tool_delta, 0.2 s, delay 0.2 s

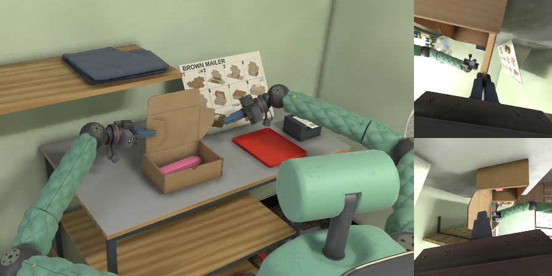R 115 808 1610, -88 43 -19, 31 23 -92, 0. L -153 809 1496, 84 17 52, -52 -3 85, 6. Base. Camera 972, 2 48 88, 100 -5 0

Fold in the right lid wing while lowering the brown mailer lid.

R499473490522482536501 L500500500500500500494 B500500500
